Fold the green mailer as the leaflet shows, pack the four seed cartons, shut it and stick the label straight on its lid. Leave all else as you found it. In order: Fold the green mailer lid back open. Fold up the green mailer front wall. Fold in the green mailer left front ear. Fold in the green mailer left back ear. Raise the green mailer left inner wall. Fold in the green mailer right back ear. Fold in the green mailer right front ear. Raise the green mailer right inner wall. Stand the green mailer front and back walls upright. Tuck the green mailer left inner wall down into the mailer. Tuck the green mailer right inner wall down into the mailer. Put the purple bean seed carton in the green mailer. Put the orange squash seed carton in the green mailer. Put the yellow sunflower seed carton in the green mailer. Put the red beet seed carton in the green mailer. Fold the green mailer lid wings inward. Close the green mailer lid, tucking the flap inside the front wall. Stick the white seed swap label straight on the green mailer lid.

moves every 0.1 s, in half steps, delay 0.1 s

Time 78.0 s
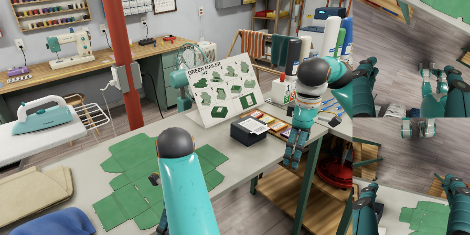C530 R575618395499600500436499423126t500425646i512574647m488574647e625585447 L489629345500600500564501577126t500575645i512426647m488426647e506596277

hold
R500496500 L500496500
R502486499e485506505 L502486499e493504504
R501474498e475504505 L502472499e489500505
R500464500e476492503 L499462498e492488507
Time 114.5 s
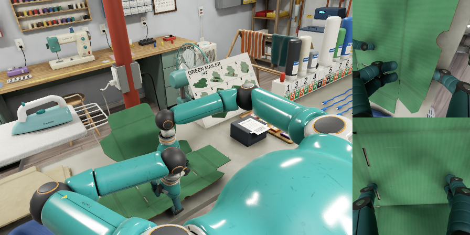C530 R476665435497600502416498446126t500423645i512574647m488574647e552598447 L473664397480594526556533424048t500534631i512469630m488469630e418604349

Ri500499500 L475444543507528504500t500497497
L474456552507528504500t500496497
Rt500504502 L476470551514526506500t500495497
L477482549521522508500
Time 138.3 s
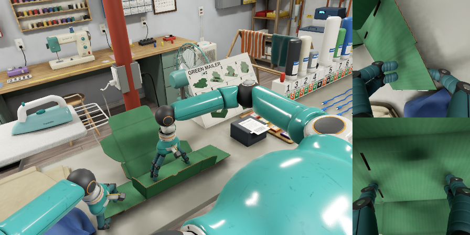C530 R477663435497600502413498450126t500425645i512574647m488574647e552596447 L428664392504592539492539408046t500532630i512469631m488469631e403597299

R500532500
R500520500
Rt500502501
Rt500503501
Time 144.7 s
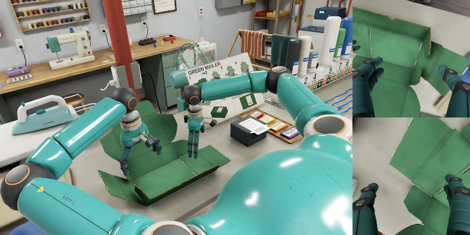C530 R506654466503599516467516407126t500425645i512574647m488574647e579587452 L458630412502599511423508437110t500564646i512437647m488437647e415585345

R507502538499466498500 L533548549498520507500
R506510542499466504500 L523550537498514507500
R505516546500466508500 L515554523499508504500
R504516549501466510500 L507556508
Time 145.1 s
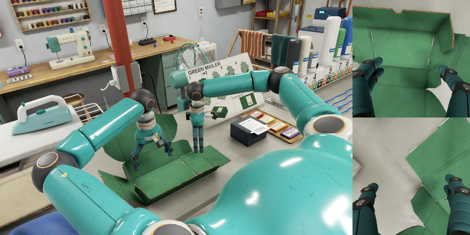C530 R508654474499599515493515401126t500425645i512574647m488574647e582588452 L464638422497600509414503448110t500564646i512437647m488437647e423589356

R492512557505476511500 L501556502
R471506569510492512500 L498556501
R457500581514504512500e459508502 L499558498
R453498587516508512500e450506500 L499558498
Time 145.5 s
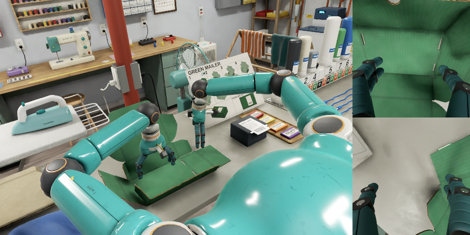C530 R506657487489598518508519402126t500425645i512574647m488574647e582591452 L465651423497600509414502450110t500564646i512437647m488437647e424596357

R464496569513508509500 L500556500
R484500532507504504500 L500552500e502522499
R496498507 L500542500
L500536500
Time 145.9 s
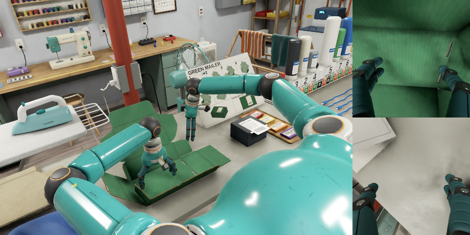C530 R498656501485595526502527404126t500425645i512574647m488574647e574593452 L465663423497600509414502450110t500564646i512437647m488437647e424602357

L500526500
hold
L497524497
Lt500497501
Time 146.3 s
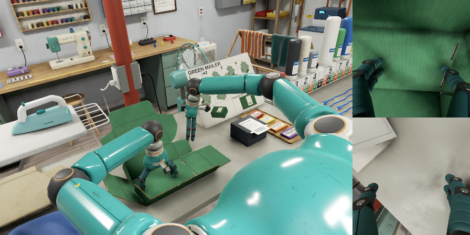C530 R498656501484595527502528404126t500425645i512574647m488574647e574592452 L466665423496599510414501450112t500566645i512437647m488437647e425603357

hold
Lt500496501
Lt500496502i500501500
R497500503
Lt500495502
Li500501501
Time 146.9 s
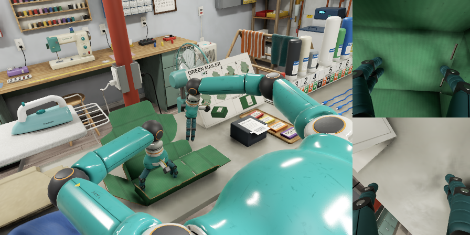C530 R498656501484595527502528404126t500425645i512574647m488574647e574593452 L466665423495599509414500450112t500566645i512436646m488437647e425603358

hold
Lt500494502
R496502501500502500500 Li500502501
R490506495496510501500 Lt500494502
R482508489492518500500
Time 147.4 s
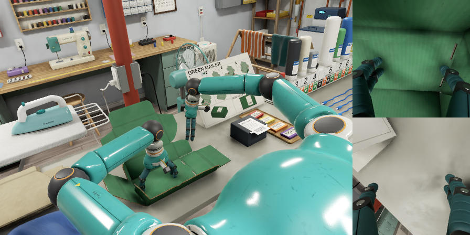C530 R498656501484595527501527404126t500425645i512574647m488574647e574593452 L466665423495599509414500450112t500566645i512436646m488437647e425603358

R479510485490520501500 Lt500493502
R482510480488520502500 Li500503501
R501510468486512496500
R517510453485504492500 Lt500493502
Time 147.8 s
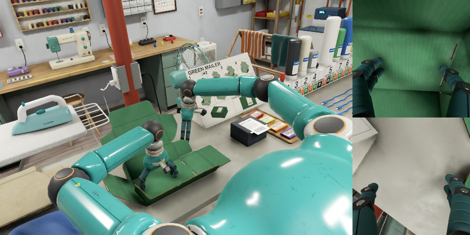C530 R495658496487597521487519403126t500425645i512574647m488574647e569594452 L466665423495599509414500450112t500565645i512436646m488437647e425603358

R526508448485500492500
R526504446485500492500i500501499 Lt500492502
R523494445493506496500
R521486444501512502500 Li500504502
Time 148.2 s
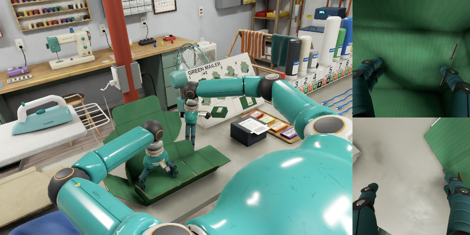C530 R500659484493599511486510401126t500425645i512572647m488574647e574594452 L466665423495599509414500450112t500565645i512436646m488437647e425603358

R519484451507518508500i500502499
R515488460512524511500e548480498 Lt500491502
R515490466512526513500m500502499 L498524499
R512492471513526515500 Li500505501
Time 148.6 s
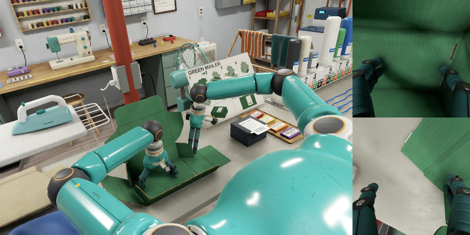C530 R505656474489597520471516406126t500425645i512574646m488572647e584590452 L465665423495599509414501450111t500565645i512436647m488437647e425603358

R511496474511526517500m500503499
R509498474510526518500 Lt500491502
R507500475510528518500m500503499 Li500506501
R505504475507530517500
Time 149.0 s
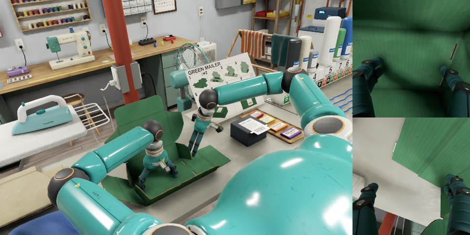C530 R507654468481593531450518415126t500425645i512574646m488574647e592589451 L465665423495599509414500450111t500565645i512436647m488437647e425603358

R500504473505530517500
R491504471505526515500 Lt500490502
R472506471501520510500 Li500507501
R456506471497514505500
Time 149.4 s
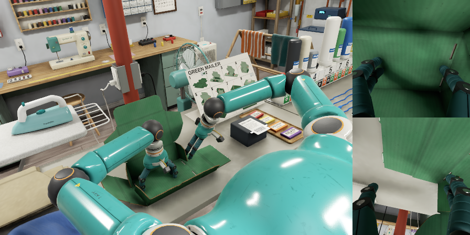C530 R506655462477589539432514428126t500425645i512574646m488574647e594590451 L465665423495599509414500450111t500565645i512436646m488437647e425603358

R451506481
R457508494m500503499
R473508502500500500500 Li500508502
R495504504 Lt500489502
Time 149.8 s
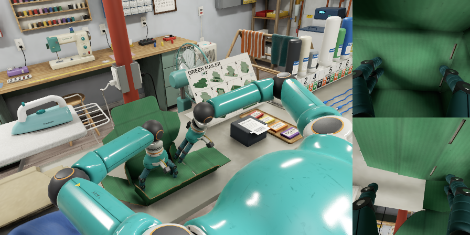C530 R497656458477589539429512431126t500425645i512574646m488575646e584593452 L465665423495599509414500450111t500565645i512436646m488437647e425603358

R529498508e535486498
R556494515500498500500e563478494 Li500509502
R551494524499492496500m500499500
R530498531497482488500 Li500509503
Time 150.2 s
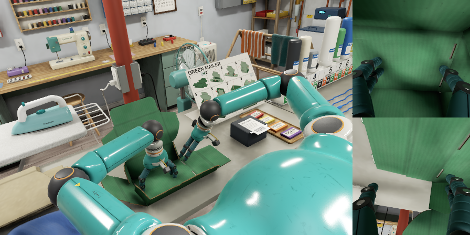C530 R505655460477589539430512430126t500425645i512574646m488576646e590591452 L465665423495599509414500450111t500565645i512436646m488437647e425602358

R510498535497476484500m500499500 Li500509503
R502498535497472484500m500499500 Li500510503
R495500531493472483500 Lt500489502i500510502
R490502530490472482500
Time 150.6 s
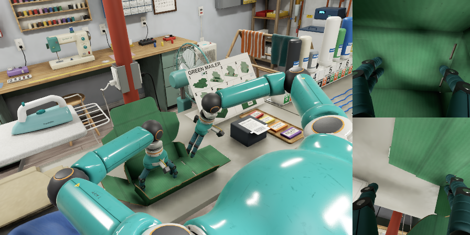C530 R507654467480592533446518418126t500425645i512574646m488574646e593589451 L465665423495599509414500450111t500565645i512436647m488437647e425602358

R488504529489472483500
R490504524489476484500 Lt500488502i500510502
R505496503494500487500
R519488480497524490500 Li500511502
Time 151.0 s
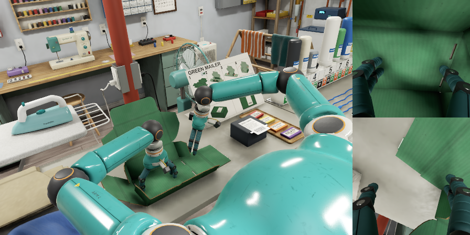C530 R506655472487596523463517409126t500425645i512574646m488574646e588589452 L465665423495599509414500450111t500565645i512436647m488437647e425603358

R524484468498534492500
R526484467498536492500
R526484467498536492500e498482499
R526484467498536492500 Lt500487503
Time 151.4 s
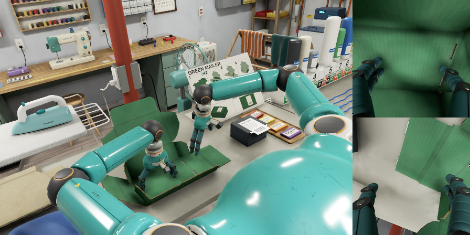C530 R512651465498597523442518420126t500425645i512574646m488574646e588587452 L465665423495599509414501450111t500565645i512436647m488437647e425603358

R526484467498536492500 Li500511502
R524484468498534492500
R523484466498534492500
R523484464496536495500 Li500511502
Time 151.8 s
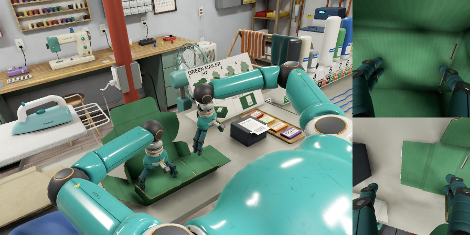C530 R518647457509597521424521438126t500425645i512574646m488574646e587583451 L465665423495599509414500449111t500565645i512436647m488437647e425603358

R522486462495536497500
R524488462494536500500 Li500512502
R523488460494536500500
R523486460494536500500 Lt500486502
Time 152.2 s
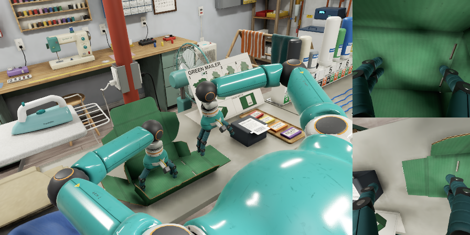C530 R524644448515598514410519460126t500425645i512574646m488574646e589582451 L465665423495599509414500449111t500565645i512437647m488437647e425603358

R522486460494534500500
R522488460492534500500e517484495 Li500511501
R523488460492536500500
R526490455494536500500
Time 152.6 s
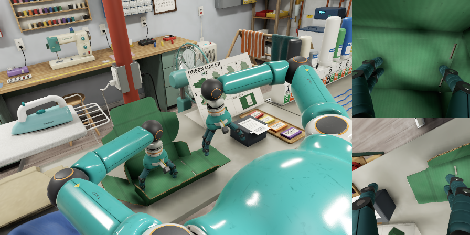C530 R529640438517598505403518484126t500425645i512574646m488574646e592579450 L465665423495599509414500449110t500564645i512438646m488437647e424603358

R536500437496534501500 Li500510502
R542510425499532502500
R540524425501530502500
R530538439500528500500 Li500509502
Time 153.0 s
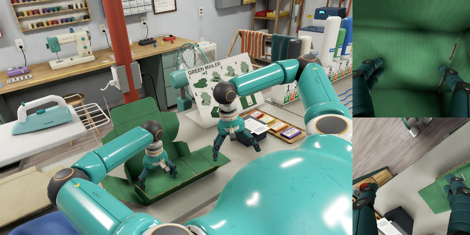C530 R538641424516599499402516509126t500425645i512574646m488574646e599578448 L465665423495599509414500449109t500564645i512438646m488437647e425603358

R514558464498524501500
R498574488499520502500
R490576503499514504500e496534507
R486564515502508506500e493526504 Li500509503
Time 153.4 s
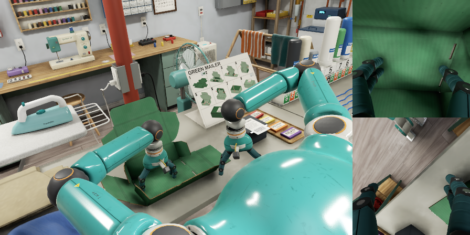C530 R540654416514599496404514525126t500425645i512574646m488574646e599583449 L465665423495599509414500449109t500564645i512438646m488437647e425603358

R484538536 Li500508503
R482510553
R477492555
R467480550498496501500
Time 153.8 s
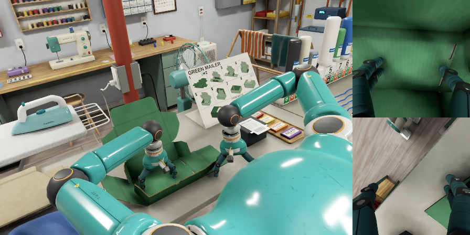C530 R537660424512599497405512528126t500425645i512574646m488574646e599586450 L465665423496599509414501449109t500564645i512438647m488437647e424603357

R461476543498486501500m500501500
R461478539500476500500 Li500507502
R466484533500470500500 Lt500488503i500507501
R471490528501468502500
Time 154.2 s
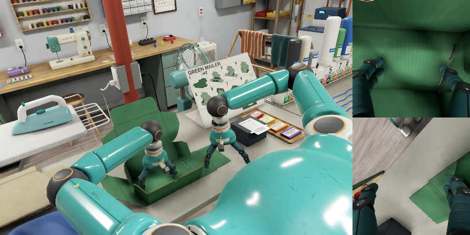C530 R529656433512599498402513515126t500425645i512574646m488573647e595586451 L465665423496599509414501449109t500564645i512438647m488437647e424603357

R476494524501468502500
R479496521500466500500 Li500506501
R480498518500466500500e482492501
R480498518500466500500e482496501 Li500505501
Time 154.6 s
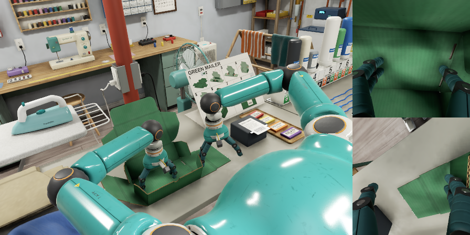C530 R524654438512599501401512490126t500425645i512573647m488574646e591586451 L465665423495599509414500449109t500564646i512439647m488437647e424602357

R478498517500468500500e486498502 Lt500488502
R478500517500468500500i500503499e486502502
R475500514500466500500e480502502 Li500504501
R472500510500468500500
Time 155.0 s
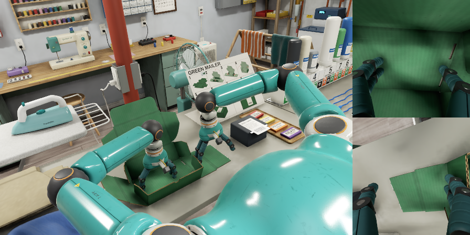C530 R520654441512599504407513466126t500425645i512573647m488574646e587585452 L465665423495599509414500449109t500564646i512438647m488437647e424603358

R467502501500474500500i500503499
R467504493500480500500 Lt500489502
R477504494i500504498 Li500504501
Ri500505498 Lt500490501
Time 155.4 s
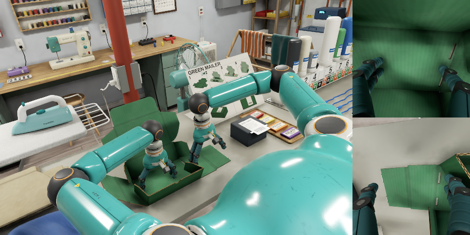C530 R513654441511599507415513449126t500425645i512572647m488574646e581586452 L465665423495599509414500449109t500564646i512438647m488437647e424603358

Li500503501
hold
hold
Lt500491502
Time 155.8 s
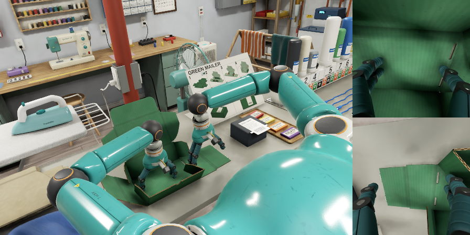C530 R513654441511599507415513450126t500425645i512574647m488574646e580586452 L465665423495599509414501449109t500564645i512438647m488437647e424603357

hold
R499504502
Li500502501
hold
Lt500491503
hold
R494504493 Li500501501
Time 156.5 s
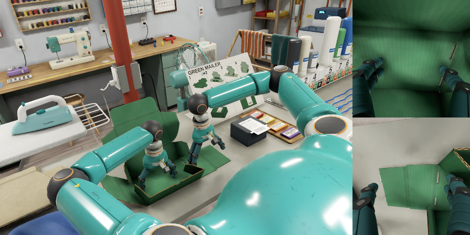C530 R513654441511599507414513450126t500425645i512575646m488574646e580587452 L465665423495599509414501449109t500564646i512438647m488437647e424603357

R484508480
R481508478 Lt500492502
R488506489i500502499 Li500500501
R507500508
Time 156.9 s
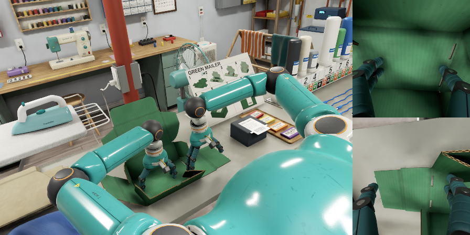C530 R511655437511599507414513450126t500425645i512575646m488574646e577587452 L465665423495599509414500449109t500564646i512438647m488437647e424603358

R529494529498506501500
R541494532498516501500 Lt500493501
R539498518500524500500i500499500 Li500499500
R532500501500530500500
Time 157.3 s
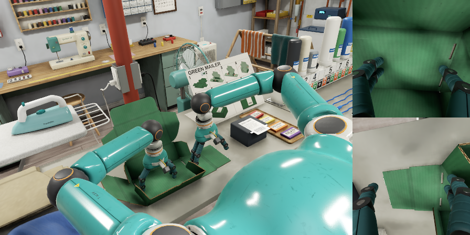C530 R517654441511599505411512457126t500425645i512576646m488574646e583587452 L465665423495599509414501449109t500564646i512438647m488437647e424603357

R525502493500532500500i500498501
R519504488499532498500 Lt500494502
R519504488499534498500 Li500499500
R519504486500534500500e518490497 Li500498500
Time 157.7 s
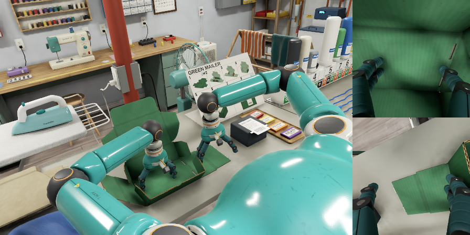C530 R522654439512599502403512479126t500425645i512574646m488574646e588586452 L465665423495599509414501449109t500564646i512438647m488437647e424603357

R519504486500534500500
R516506483500532500500 Lt500494501i500497499
R518508482499532498500
R513506488499524498500
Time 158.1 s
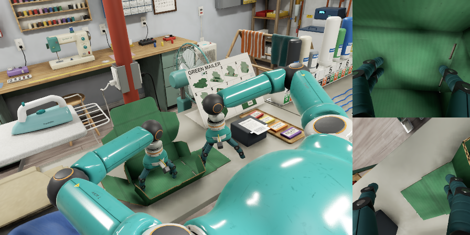C530 R527655435512599500401512505126t500425645i512574647m488574646e592585451 L465665423495599509414500449109t500564646i512438647m488437647e424602357

R505504494500512500500
R500502500 Lt500495502i500497500
hold
hold
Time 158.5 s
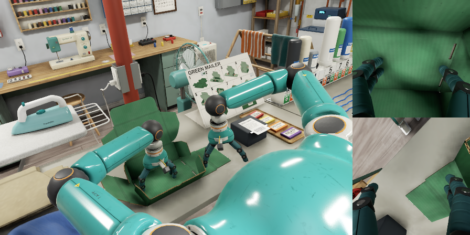C530 R528656434512599499402512513126t500425645i512574647m488574646e594585451 L465665423495599509414500449110t500564646i512437646m488437647e425602358

R497502505501502502500t500509500i500492500m500491500 L499512498t500495501
R498504507502504506500t500512500i500488500m500488500 L499500498i500497500
R500504506502504508500t500511500i500489500m500488500 L499488498
R501502504503504510500t500509500i500490500m500489500 L499474504506500498500i500501500
